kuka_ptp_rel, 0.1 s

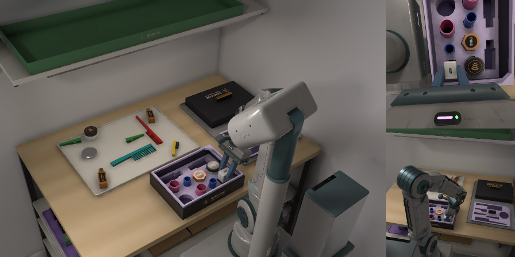R joints 15 -4 -15 142 18 53 47, 296 -74 60, 0 31 -95, 100 -1 0, 29. Torso joints 355. Base. Camera -473 721 1145, 60 -49 -63, -61 -79 4

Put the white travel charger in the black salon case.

PTP_REL {A1 -0.07, A2 0.30, A3 0.07, A4 0.00, A5 0.19, A6 -0.27, A7 -0.07}
GRIP(0.0)
